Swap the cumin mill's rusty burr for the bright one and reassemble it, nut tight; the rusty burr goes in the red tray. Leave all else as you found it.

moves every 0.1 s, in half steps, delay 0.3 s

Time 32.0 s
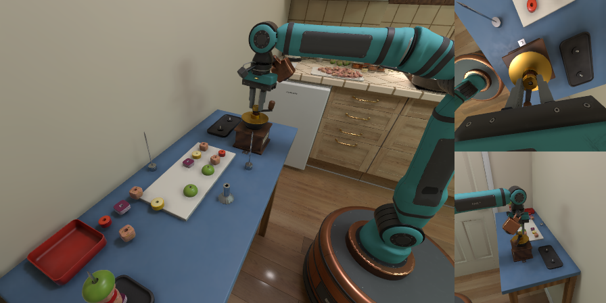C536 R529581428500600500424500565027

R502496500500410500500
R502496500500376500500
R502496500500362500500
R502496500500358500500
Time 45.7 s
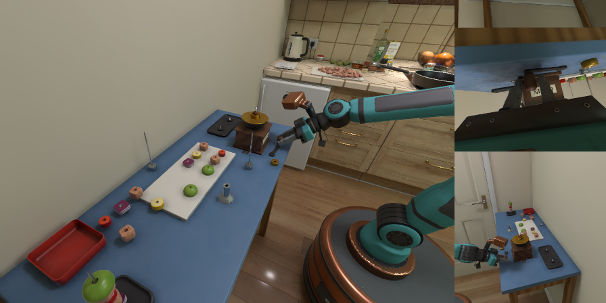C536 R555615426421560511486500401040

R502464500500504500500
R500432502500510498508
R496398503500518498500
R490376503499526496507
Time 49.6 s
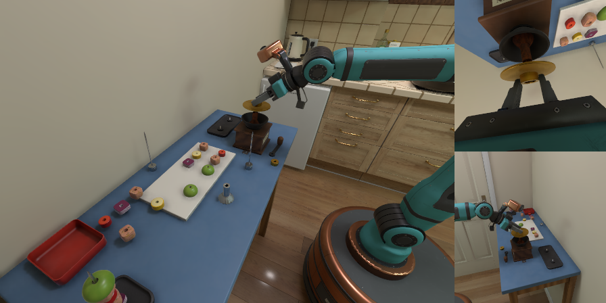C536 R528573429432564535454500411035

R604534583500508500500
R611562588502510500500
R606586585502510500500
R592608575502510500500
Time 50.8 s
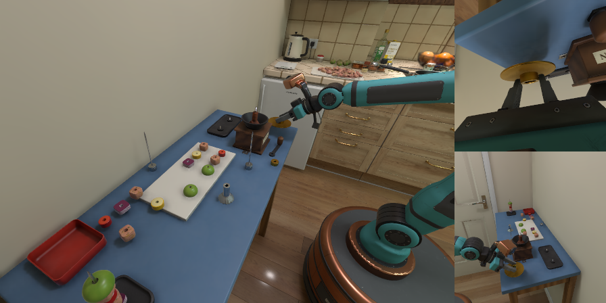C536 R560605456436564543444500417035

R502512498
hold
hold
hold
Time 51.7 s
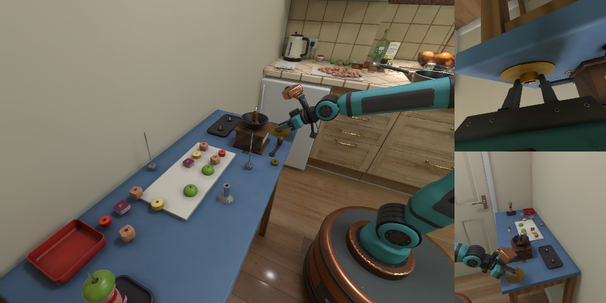C536 R561617457437564544443500418035

R500470498
R497440496500496502500
R492400489503490504500
R484368478503484506500
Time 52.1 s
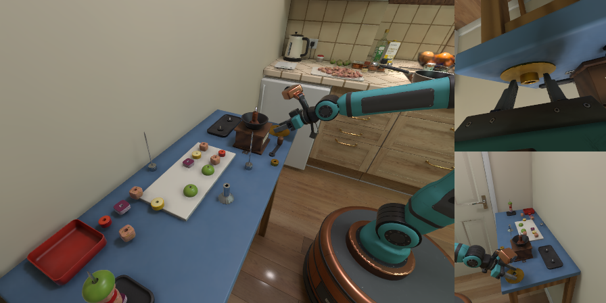C536 R561617457437564544443500418053

R472356460505480507500
R457362442505478507497
R441390422503478508500
R427418406503478508500
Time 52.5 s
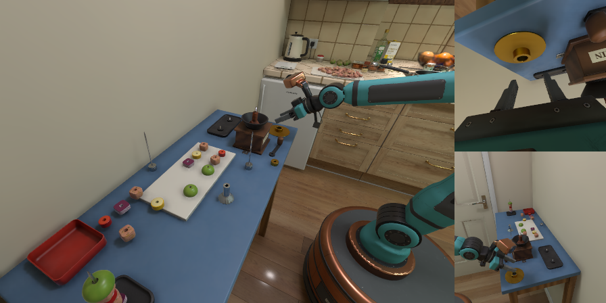C536 R559601455433563541448500415053

R417444391503480508500
R414460386503480508500
R424472398501484506500
R440482422
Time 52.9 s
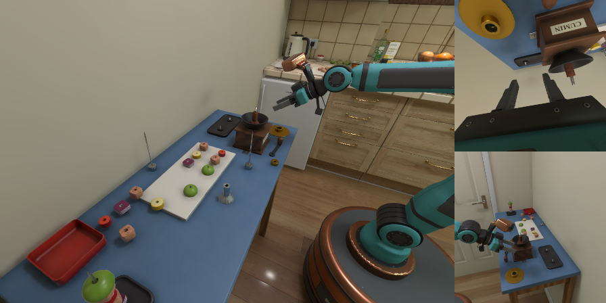C536 R550584442427559534458500409050

R453498457499494504500
R461514484
R460526504500498502500
R461532510
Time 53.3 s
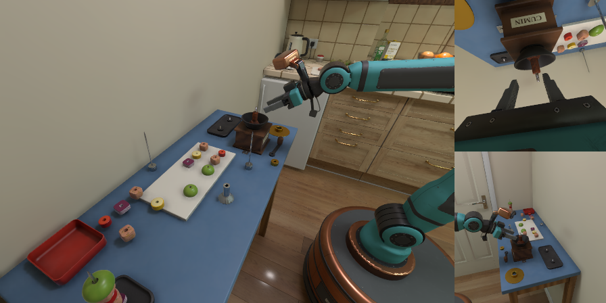C536 R538579427423557529465500406050

R463532512
R471530510
R479522507
R488512504500500500460
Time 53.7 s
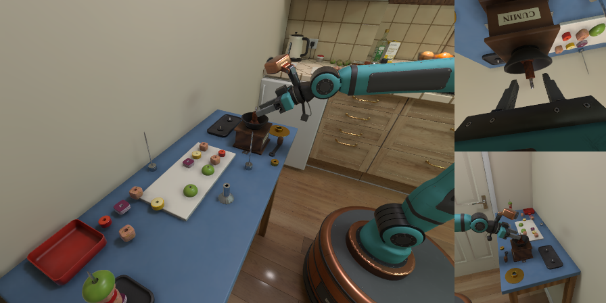C536 R531583427422556528466500406050

R496504503500500500460
R500500500500500500460
hold
hold
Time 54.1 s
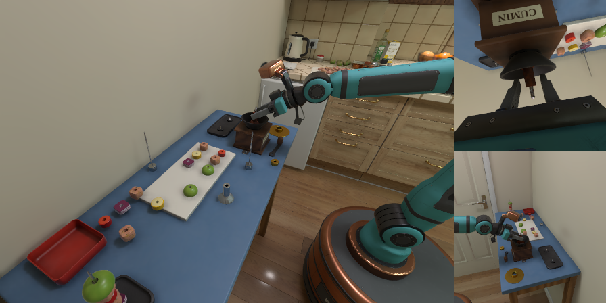C536 R527587428422556528466500406029

hold
R502474500
R502448500
R502420500
R502406500
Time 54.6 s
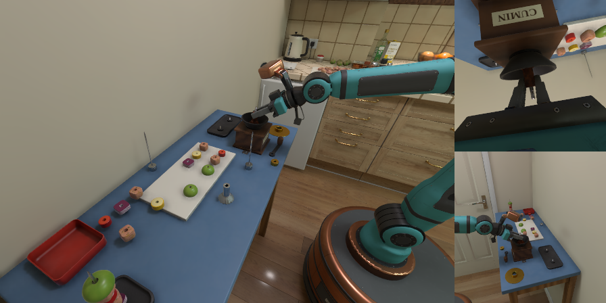C536 R527587429422556528466500406019

R502400500
R500402498500500502500
R492414489
R478432475500498502500
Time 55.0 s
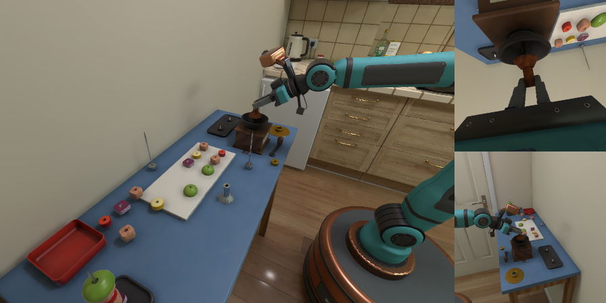C536 R527576429422557528466500406019

R452458449500494502500
R428482426500492500500
R404506399500488500500
R389522385500486500500
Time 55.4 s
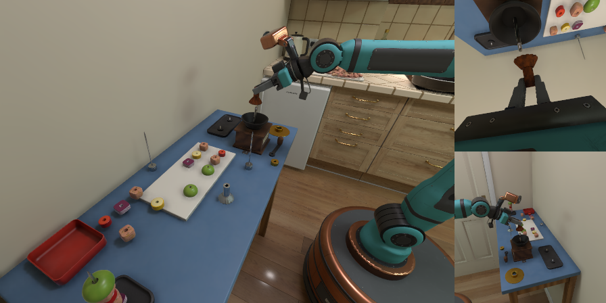C536 R525562426422556527467500406019

R380534375500484502500
R379538371500482502500
R379540371500480502500
R379538371498480500500
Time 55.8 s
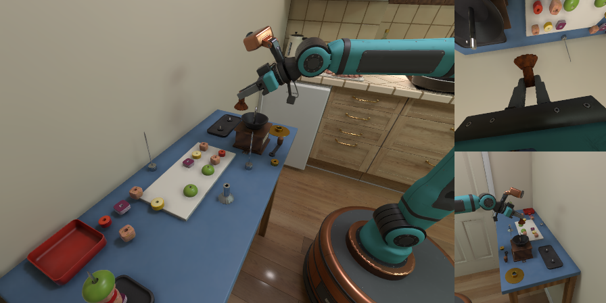C536 R509564411421556523473500404019

R379538371498478500500
R377538371498478500500
R379540371500478502500
R379540373500478502500
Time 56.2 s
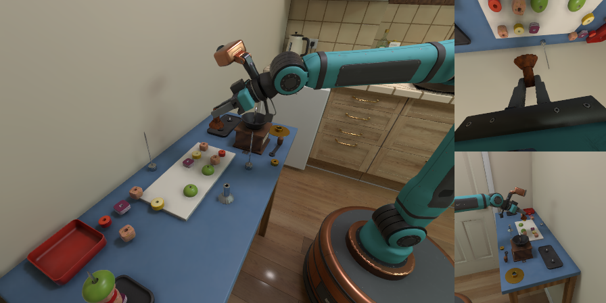C536 R489570390419556515483500402019

R379540373500476502500
R379538373498476500500
R377538373498478500500
R379538373498478502500
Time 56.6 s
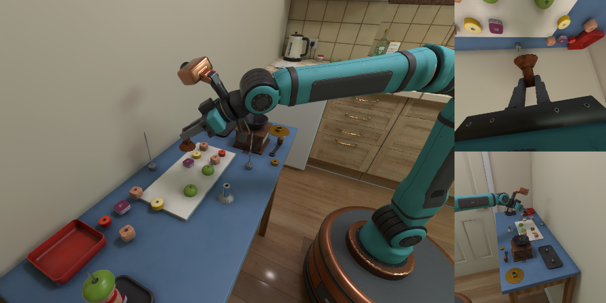C536 R469577369418556505494501400019

R379538373498480502500
R380538375498480502500
R380538375500480502500
R380538377500482502500
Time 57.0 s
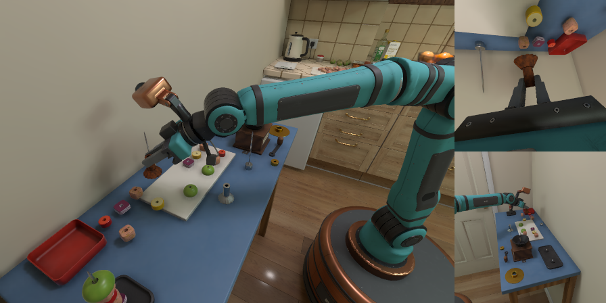C536 R449584348418557495507500400019

R382536378500484502500
R387534386498486502500
R406528403
R428520428498492500500
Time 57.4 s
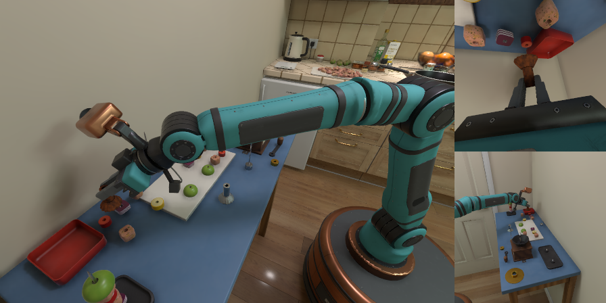C536 R429591327419557486517501401019

R459508458
hold
hold
hold
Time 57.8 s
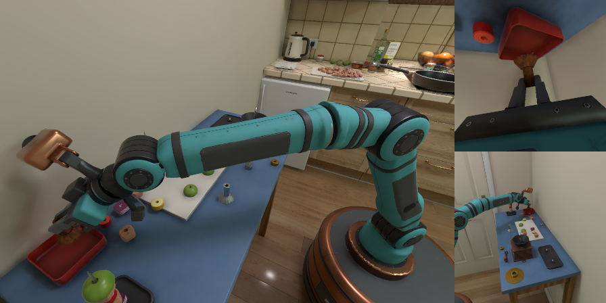C536 R413597312420557481523500403019

R502496502
hold
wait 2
R505494503
R505492503
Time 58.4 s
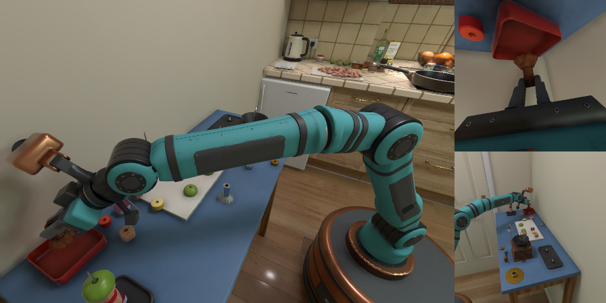C536 R412597310420557481524500403019

hold
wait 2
R502514498
R501532496
R501548496
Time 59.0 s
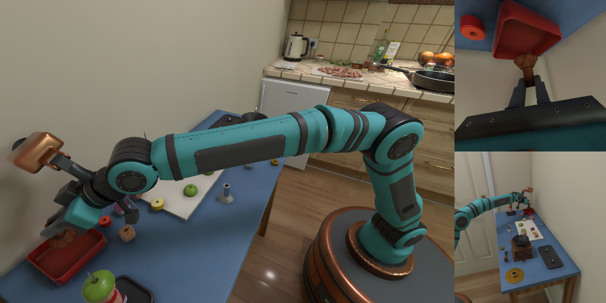C536 R412596310420557481524500403019

R502550498
R502540502
R502528502
R502518502
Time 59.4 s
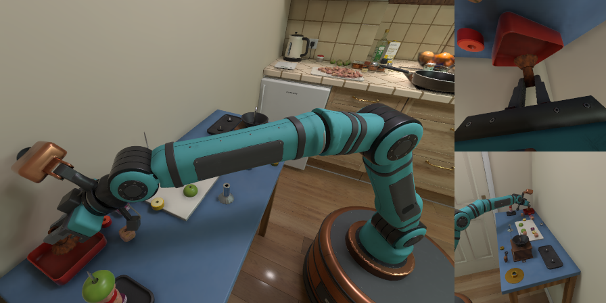C536 R412602310420557481524500403019

R502516502
hold
hold
hold
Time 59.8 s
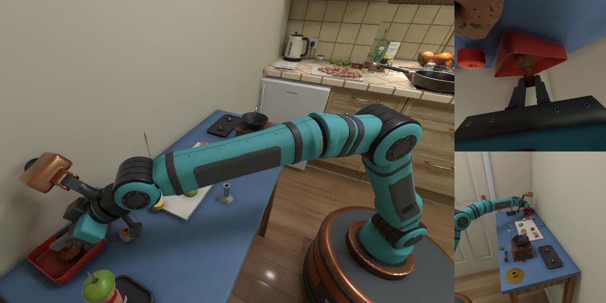C536 R412608310420557481524500403019

R502500500500500500518
hold
hold
hold
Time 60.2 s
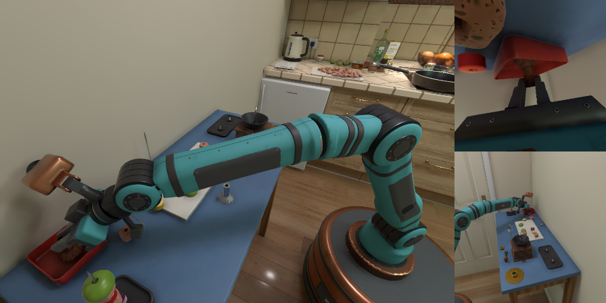C536 R412609310420556481524500403019

R507482503
R513462506
R533442515
R561430527
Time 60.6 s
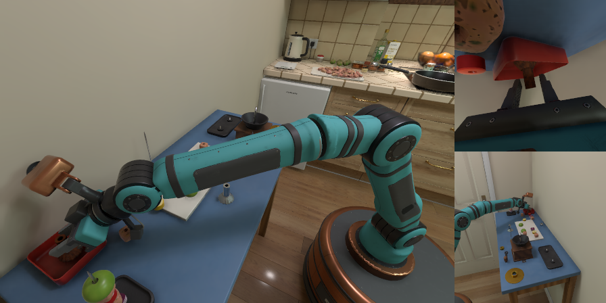C536 R412609310420556481524500403037

R593436542500502500503
R622448554
R641466563500502500503
R652482566
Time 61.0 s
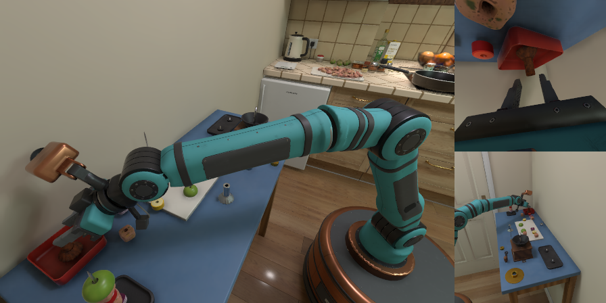C536 R417601312420556481524500403037

R654494567
R656502569
R654506569500502498504
R657506571
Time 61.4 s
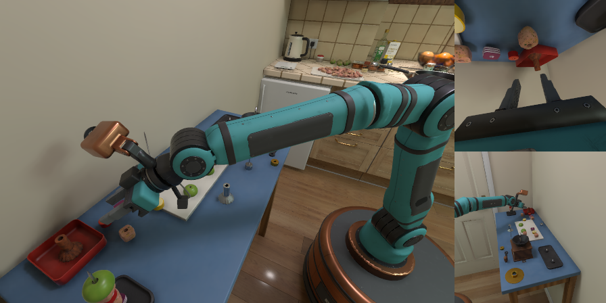C536 R436596321419556481523500403041

R656506569
R656506569500502500500
R654506569500502500503
R654508569
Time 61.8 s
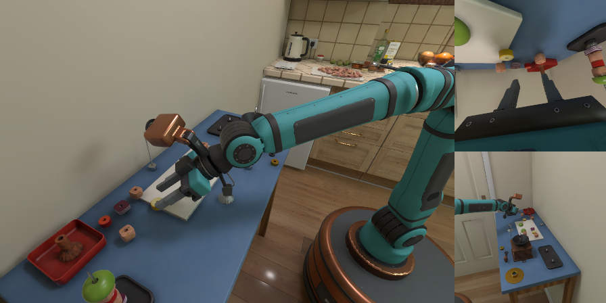C536 R464597333419556482522500402045

R654508567
R652506568
R637506560
R613504549
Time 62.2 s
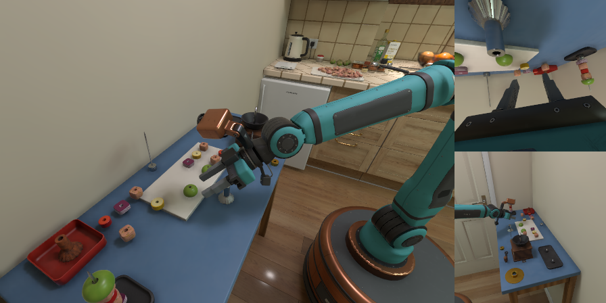C536 R490598345419555482521500402048

R578504535502502498500
R543502520
hold
R505500503500500500500
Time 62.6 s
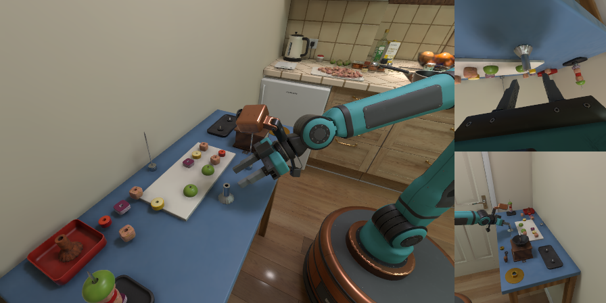C536 R511599354419555482521500402048

hold
hold
hold
R485508496
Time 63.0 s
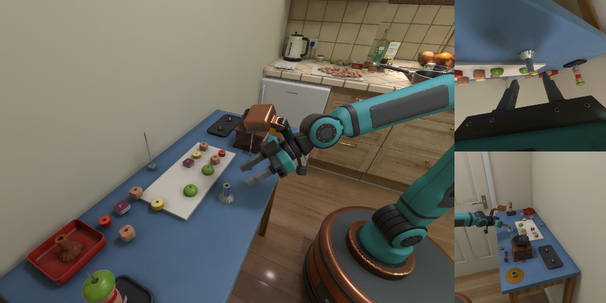C536 R514600356419556483520500402048

R467520493
R450534488
R443538486
R448536488
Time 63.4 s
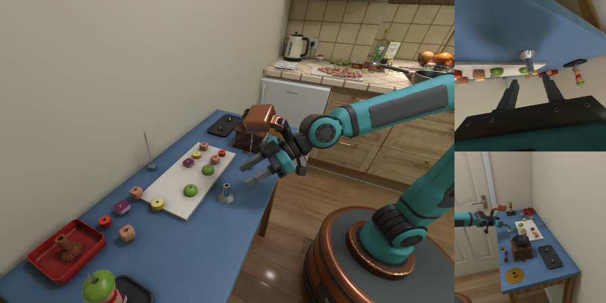C536 R513600355419556483520500402048

R454532491
R467522493
R481512495
hold
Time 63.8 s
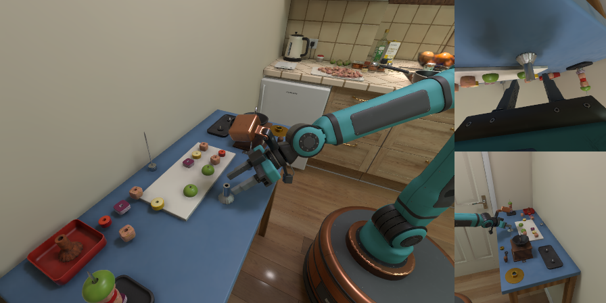C536 R504607353419556483520500402048

hold
hold
R502496500500500500460
R502498500500500500460
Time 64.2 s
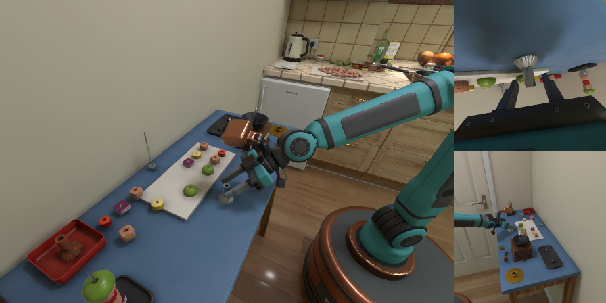C536 R500610353419556483520500402048

R502496500500500500460
hold
R502496502
hold
R502498502500500500473
hold
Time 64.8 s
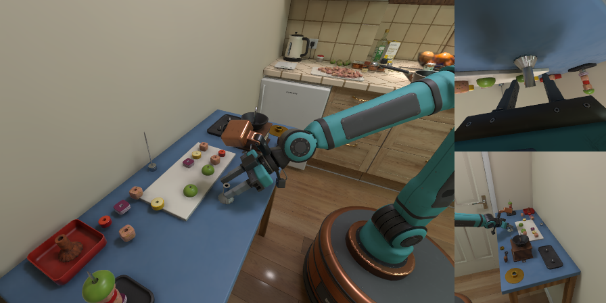C536 R500610352419556483520500402048

hold
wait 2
R502486500
R502470502
R503436504500502500500
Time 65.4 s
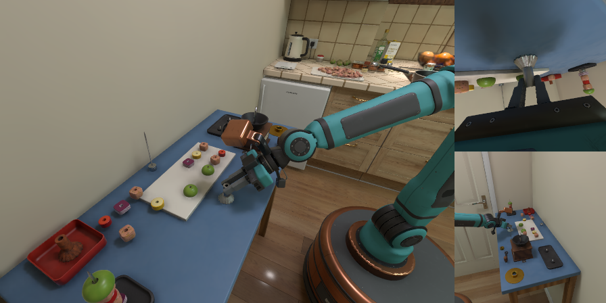C536 R500610353419556483520500402019

R505404509500506500500
R510372523500508502500
R516356540500512502500
R524352565500514502500
